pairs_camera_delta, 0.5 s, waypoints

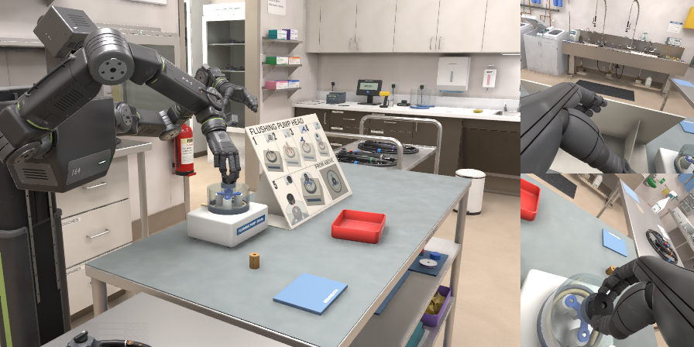R -81 9 1198, -1 97 24, 51 21 -83, 23, tips 11 21 104, 20 57 105, 5 57 105, -8 35 48, -18 35 43. L -68 -205 1463, 6 78 -62, -99 12 6, 81, tips 13 10 103, 18 -89 104, 3 -89 105, -11 -90 102, -24 -88 86. Base. Camera 1345, 1 -97 -24

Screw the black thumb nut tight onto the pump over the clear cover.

R: position x=+0 y=-1 z=+0 rotation rx=+0.0 ry=-37.0 rz=-9.0 grip=+11 thumb thumb_x=+1 thumb_y=-7 thumb_z=+0 index index_x=+0 index_y=+7 index_z=+0 middle middle_x=+0 middle_y=+7 middle_z=+0 ring ring_x=+0 ring_y=-1 ring_z=+1 little little_x=+0 little_y=-1 little_z=+1 | L: position x=+0 y=+0 z=-1 rotation rx=+0.1 ry=+0.0 rz=+0.0 | base forward=+0 left=+0 turn_left=+0.0
